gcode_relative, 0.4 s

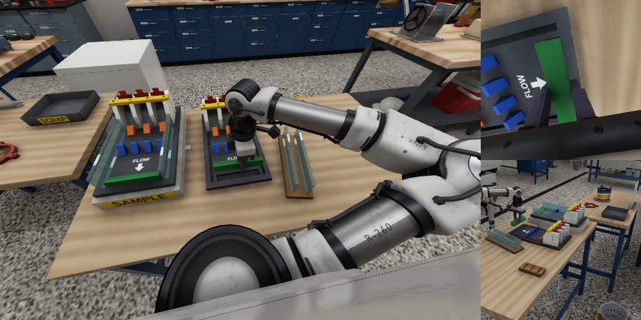R 559 -77 96, 0 0 -100, -100 0 0, 29. Base. Head -10 52. Camera 244 -14 509, 61 -11 -78, -18 -98 0

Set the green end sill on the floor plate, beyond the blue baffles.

G91 G1 X0.7 Y-0.1 Z-38.8 A0.0 B0.0 C0.0 S0.3
M100 (base) -0.4 0.2 0.0
